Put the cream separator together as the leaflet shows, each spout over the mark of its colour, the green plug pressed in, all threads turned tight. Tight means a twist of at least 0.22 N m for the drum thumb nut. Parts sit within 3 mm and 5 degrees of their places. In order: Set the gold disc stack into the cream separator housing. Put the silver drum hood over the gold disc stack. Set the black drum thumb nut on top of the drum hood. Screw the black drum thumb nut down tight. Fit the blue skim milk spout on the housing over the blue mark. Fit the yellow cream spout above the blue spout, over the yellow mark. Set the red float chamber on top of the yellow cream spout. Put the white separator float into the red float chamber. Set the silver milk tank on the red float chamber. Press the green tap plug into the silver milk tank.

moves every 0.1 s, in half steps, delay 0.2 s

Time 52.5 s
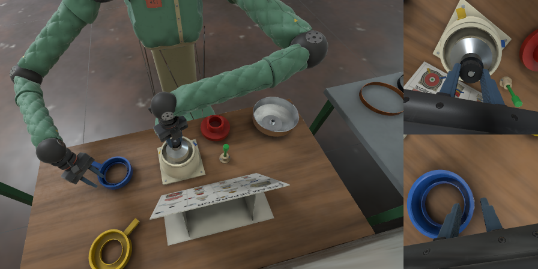C557 R387708329541589482461500408034e292663443 L467682358500600500592500538035e584613405

L498498505500612500500e489484492
L500498504500608500500
L500498504502606499500
L500496504500594500500
L500496504500574500500
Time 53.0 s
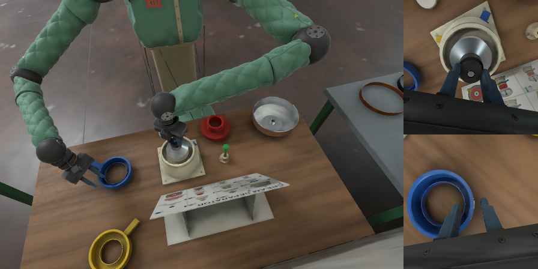C557 R387708329541589482461500408034e292663443 L467682358500600500581500441035e583608404

L500496504500540500500
L502496504500514500500
hold
hold
L502496504500500500510
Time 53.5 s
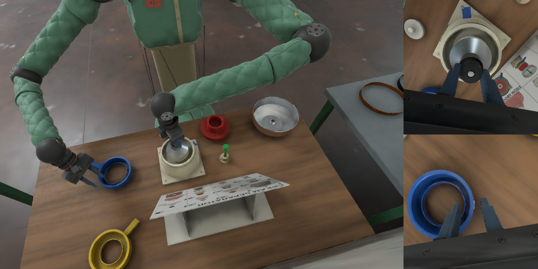C557 R387708329541589482461500408034e292663443 L467682358500600500556500417035e583607404

hold
hold
L501498502
L501498502500492500500
L501498502500454500500
L501498502500414500500
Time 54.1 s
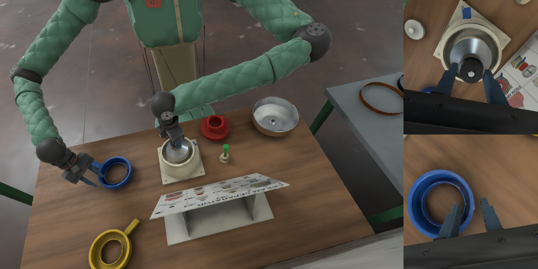C557 R387708329541589482461500408034e292663443 L467682358501600500556500417045e583607404

L502498504500394500500
L502498504500390500500e495514498
L501496502498390501500
L501496502498392501500
L501498502500390500500
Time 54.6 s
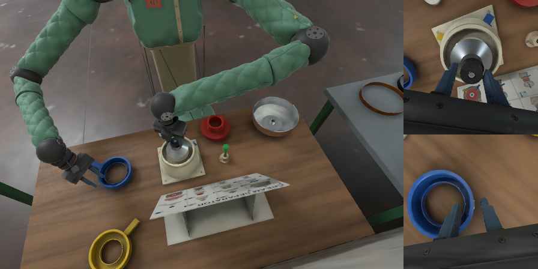C557 R387708329541589482461500408034e292664443 L467682358500600501599500488045e583610405

L503498501500390500500
L502498504500390500500
L502496504500390500500
L501498502498394501500
L501498502498392501500
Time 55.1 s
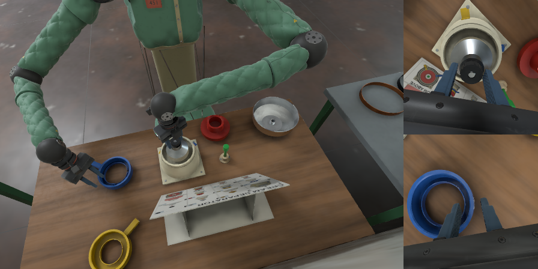C557 R387708329541589482461500408034e292664443 L467682358500600501560499580045e584615406

L502498504500392500500
L502496504500390500500
L501498502500392500500
L501498502500392500500e491520500
L501498502500390500500
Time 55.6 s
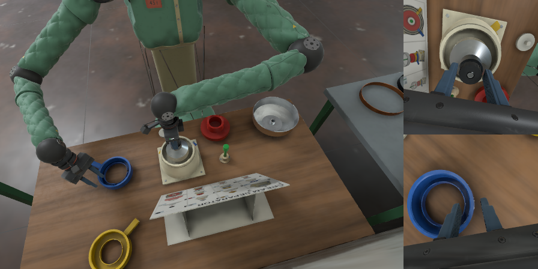C557 R387708329541589482461500408034e292664443 L467682358499600500463500593045e584622407

L501496502499390498500
L502498504499394498500
L501496502498392501500
L502498504498390501500
L504498503500390500500
